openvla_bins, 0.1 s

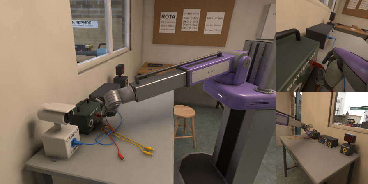R -199 145 902, -46 79 40, 19 -35 92, 5, tips 18 31 104, 18 65 105, 6 36 86, -9 31 78, -19 32 70. Base. Camera 514, 3 -93 -37

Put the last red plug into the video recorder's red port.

131 125 125 128 128 128 14 128 128 128 128 128 128 128 128 128 128 128 128 128 128 128 128 128 128
